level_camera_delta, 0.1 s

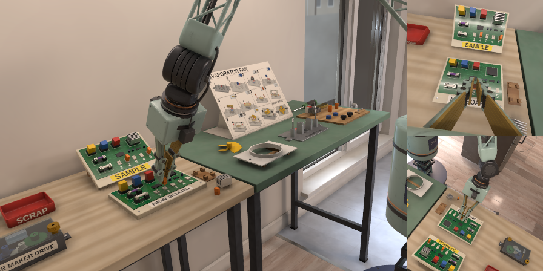R -149 378 842, -32 87 37, 76 0 65, 8. Base. Camera 446, -3 31 95, 100 8 0

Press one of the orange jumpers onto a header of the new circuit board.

R499505500500500500492 B500500500
